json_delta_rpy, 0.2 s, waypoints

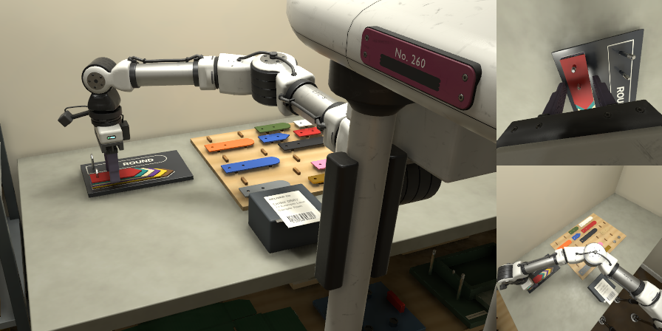R 789 337 41, -1 0 -100, 100 -3 -1, 50. Base. Camera -343 493 620, 82 -35 -45, -39 -92 1

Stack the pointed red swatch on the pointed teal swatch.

{"arm": {"position": {"x": 0.0, "y": 0.0, "z": 3.1}}, "base": {"forward": -0.2, "left": 0.0, "turn_left": 0.0}}
